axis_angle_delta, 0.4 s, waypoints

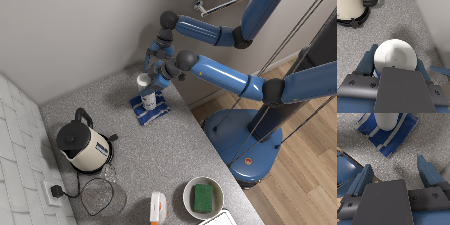R 489 -336 106, 43 27 -86, 75 -64 18, 94. L 595 -245 185, 67 -33 -67, -45 -90 0, 65. Camera 727 248 971, -19 -39 -90, -88 48 -2

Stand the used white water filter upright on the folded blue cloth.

right position: 0.1 0.1 -0.1
left position: 0.0 0.0 0.0; rotation: 0.89 0.45 -0.06 0.2; gripper: 9.4
